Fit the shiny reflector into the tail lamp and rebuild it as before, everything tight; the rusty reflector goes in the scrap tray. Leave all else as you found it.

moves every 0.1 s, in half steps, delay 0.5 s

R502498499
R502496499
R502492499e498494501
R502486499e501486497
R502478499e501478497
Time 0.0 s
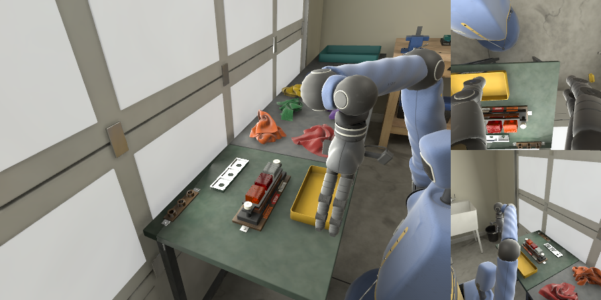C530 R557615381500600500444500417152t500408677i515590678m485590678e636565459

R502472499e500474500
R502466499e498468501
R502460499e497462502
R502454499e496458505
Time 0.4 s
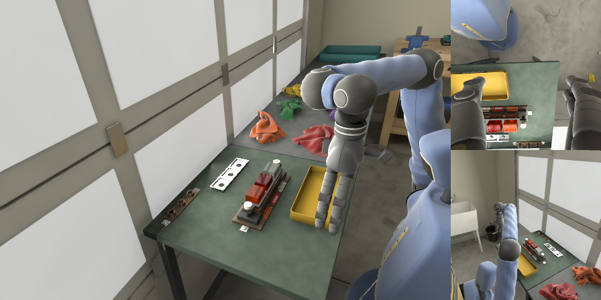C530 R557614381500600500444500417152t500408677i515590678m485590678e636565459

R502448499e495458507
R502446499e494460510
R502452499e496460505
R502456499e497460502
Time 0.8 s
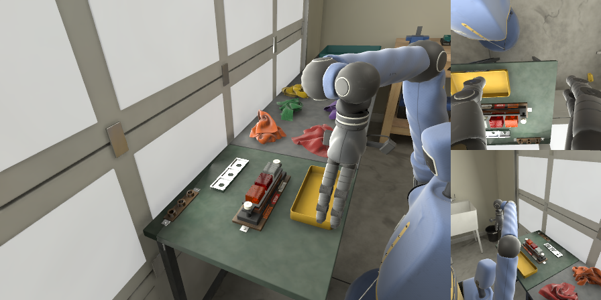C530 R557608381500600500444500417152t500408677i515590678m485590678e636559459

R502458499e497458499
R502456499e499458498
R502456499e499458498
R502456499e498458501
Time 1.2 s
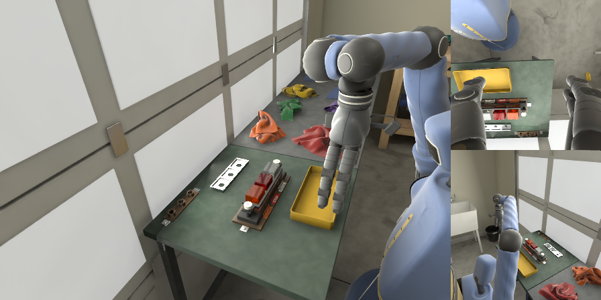C530 R557597381500600500444500417152t500408677i515590678m485590678e635550460

R502456499e498458501
R502456499e499458498
R502456499e498458501
R502456499e497458499
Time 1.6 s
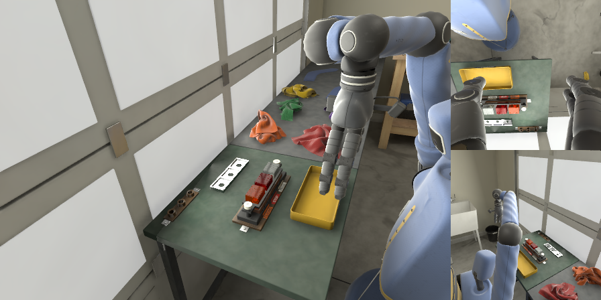C530 R557588381500600500444500417152t500408677i515590678m485590678e635541460

R502454499e498458501
R502456499e500458500
R503458498e499460498
R503456498e497460502
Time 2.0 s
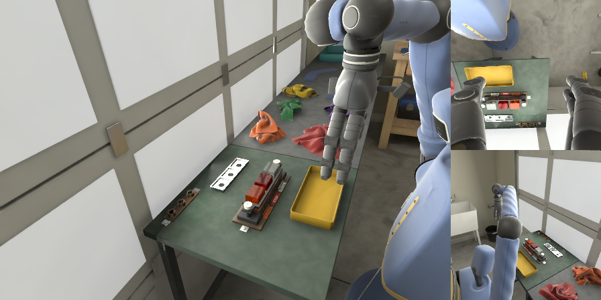C530 R557579381500600500444500417152t500408677i515590678m485590678e635532460

R501456497e497460502
R502456499e498460501
R502458499e497460499
R502458499e499458498
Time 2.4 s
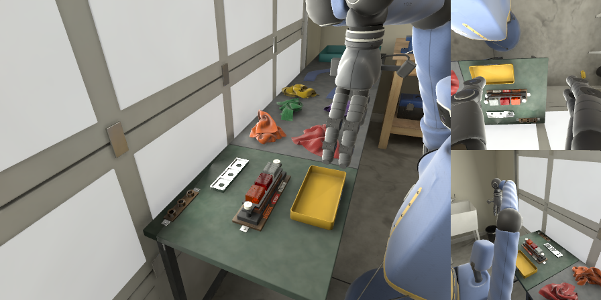C530 R557569381500600500444500417152t500408677i515590678m485590678e635522461

R502456499e498458501
R502456499e498458501
R502454499e498458501
R503458498e499458498
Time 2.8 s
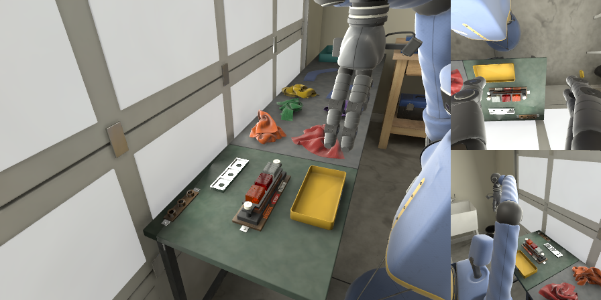C530 R557560381500600500444500417152t500408677i515590678m485590678e635514461

R503456498e498458501
R502456499e498458501
R502454499e497458502
R502456499e497458499
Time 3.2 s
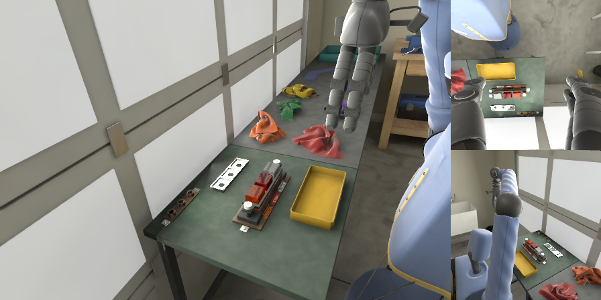C530 R556551381500600500444500417152t500408677i515590678m485590678e635504461

R502454499e498458501
R502458499e499458498
R503454498e498458501
R503456496e498458501
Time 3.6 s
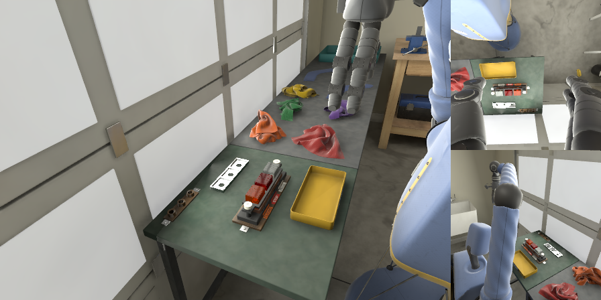C530 R557542381500600500444500417152t500408677i515590678m485590678e635495460

R502456499e497460502
R502458499e497460499
R502456499e498458501
R503458498e499458498
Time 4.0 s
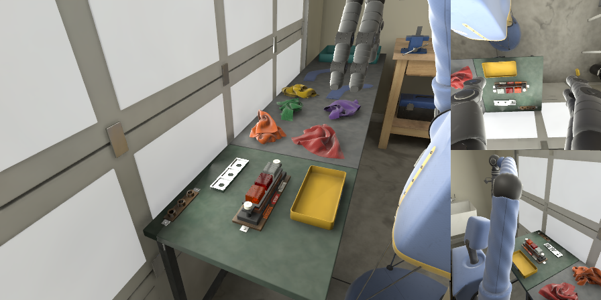C530 R556533381500600500444500417152t500408677i515590678m485590678e635486460

R503462498e502458495
R502468499e505458488
R502476499e502468492
R503482498e499482498
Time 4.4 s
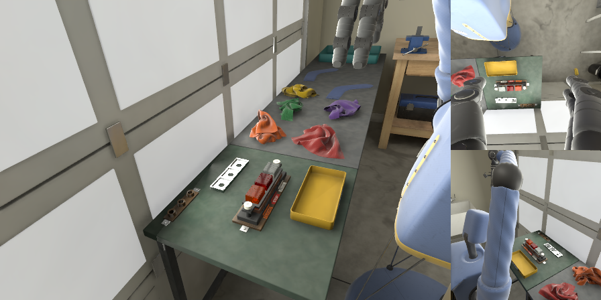C530 R556524381500600500444500417152t500408677i515590678m485590678e635477460

R502488499e495494503
R502494499
hold
hold
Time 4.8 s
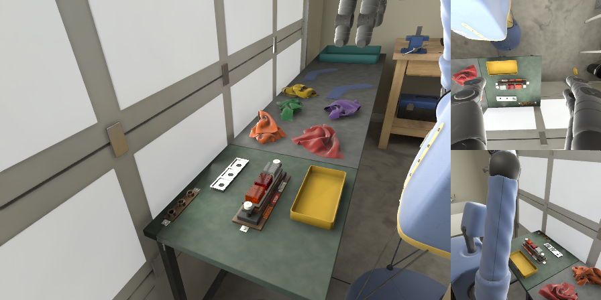C530 R556516381500600500444500417152t500408677i515590678m485590678e636467459

hold
hold
B499501500
B497506500
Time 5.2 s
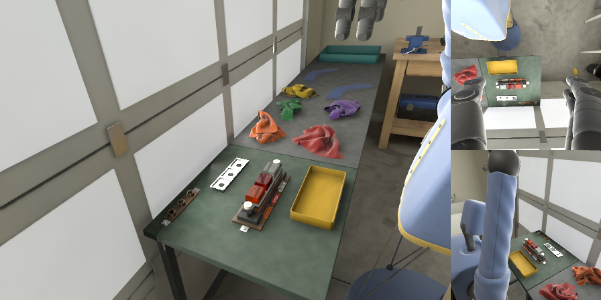C530 R556515381500600500444500417152t500408677i515590678m485590678e636465458

B494514500
R501498493 B491523500
B487531500
B484539499
B481546499
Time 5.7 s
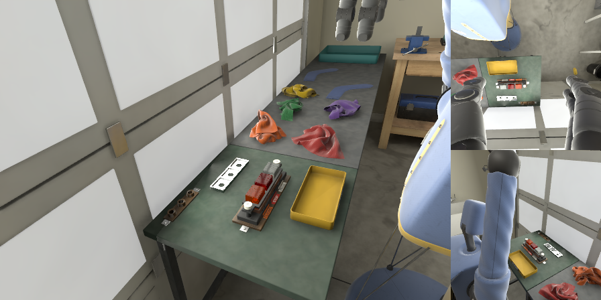C530 R557515380500600500444500417152t500408677i515590678m485590678e636465458

B478551500
B476556500
B475560499
B473563499
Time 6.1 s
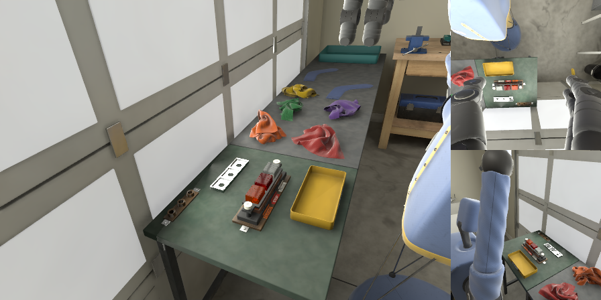C530 R554515369500600500444500417152t500408677i515590678m485590678e634465448

B472565500
B472565500
B473565499
B474563499
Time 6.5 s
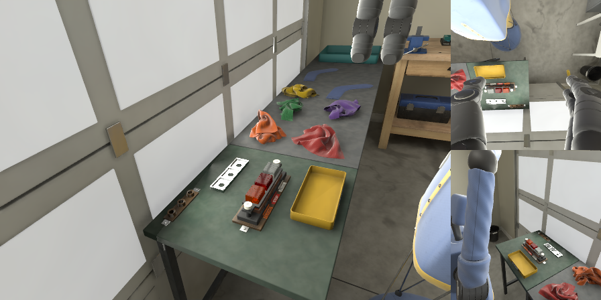C530 R549515345500600500444500417152t500408677i515590678m485590678e630465426

B475559500
B477555500
B479549499
B482543499
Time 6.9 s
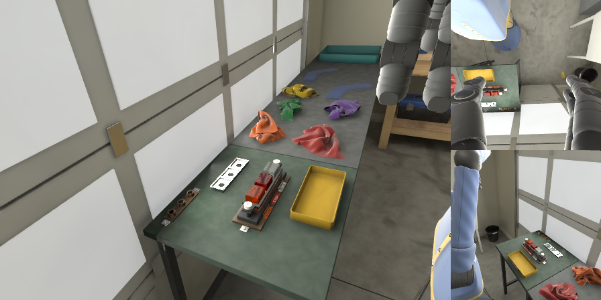C530 R543515315500600500444500417152t500408677i515590678m485590678e624465397

B484536500
B488529500
B491521500
B495512500
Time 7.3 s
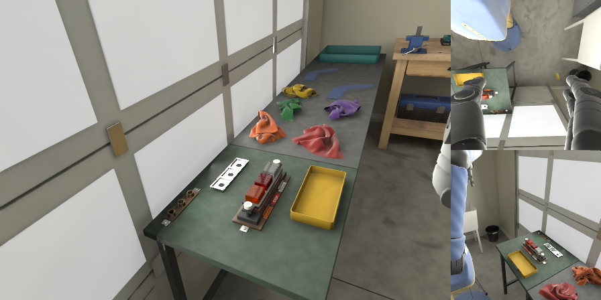C530 R537515289500600500444500417152t500408677i515590678m485590678e618465370

hold
hold
hold
hold
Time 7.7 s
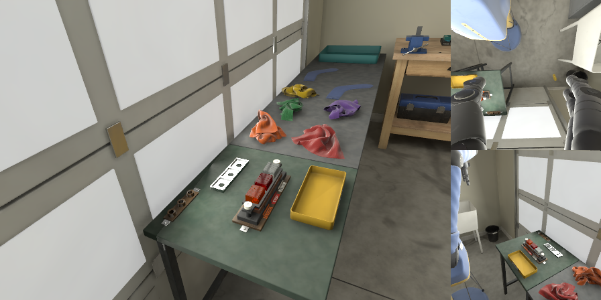C530 R534515274500600500444500417152t500408677i515590678m485590678e615465353

hold
hold
hold
hold
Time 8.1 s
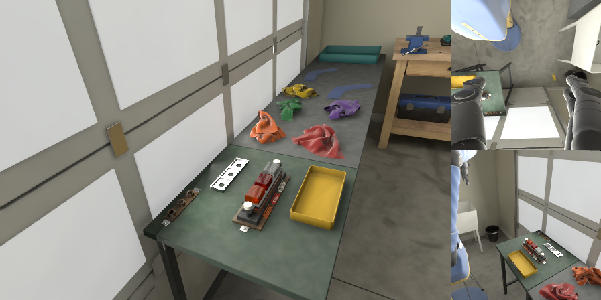C530 R534515273500600500444500417152t500408677i515590678m485590678e614465350

hold
R502498499500502500500
R503496501499504498500
R502494503497508499500
R500492509496514497500
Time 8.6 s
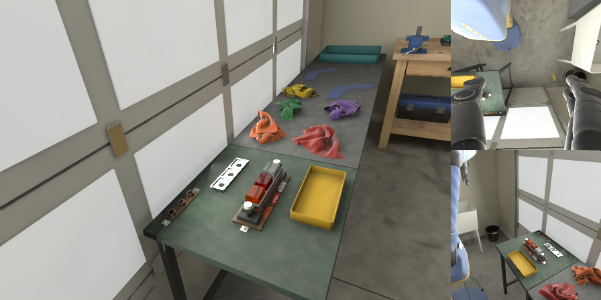C530 R534515272500600500444500417152t500408677i515590678m485590678e614465350

R500490512495518496500
R497490515495522496500e503496526
R495488516493526495500e509494525
R496484518493530495500e509496532
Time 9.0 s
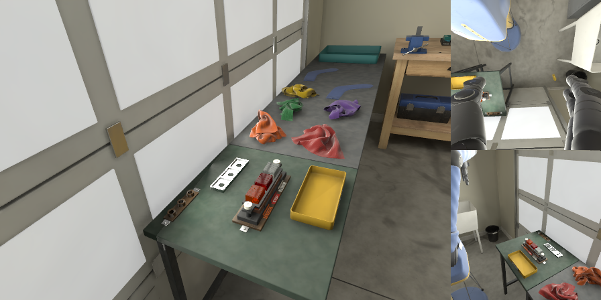C530 R534515272500600500442500418152t500408677i515590678m485590678e614465351

R495484524492532493500e506496540
R491486528491536491500e506496544
R487484530490540490500e508496548
R486482533490544490500
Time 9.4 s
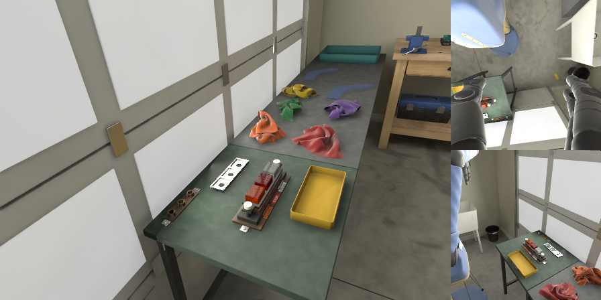C530 R533513275503600496432499426152t500408677i515590678m485590678e614464355

R482482538490548490500
R478484542489550488500e513500557
R476484548488552486500
R473486554488556486500
